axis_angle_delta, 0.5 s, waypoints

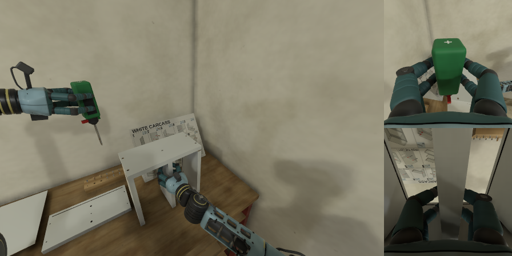R 630 -23 188, 92 38 0, -38 92 0, 10, tips 19 -12 130, 19 14 130, -19 14 130, -19 -12 129. L 640 186 503, 48 -85 -19, -87 -49 0, 34, tips 19 24 130, 19 -26 130, -19 -25 130, -19 25 131. Base. Head -14 28. Camera 145 -21 637, 86 -21 -47, -24 -97 0

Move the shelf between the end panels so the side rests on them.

right position: -0.1 0.1 0.5; rotation: 0.12 0.04 -0.99 2.7; gripper: 0.0; thumb: 0.0 3.7 -2.9; index: 0.0 -4.9 -5.1; middle: 0.0 -5.0 -5.2; ring: 0.0 4.7 -4.9
left position: -0.1 0.0 0.1; rotation: 0.80 -0.60 0.04 0.1; gripper: 1.9; thumb: -0.1 -4.1 -2.6; index: -0.1 5.6 -4.6; middle: -0.1 5.5 -4.7; ring: -0.1 -5.5 -4.7
base: 0.0 0.0 0.0
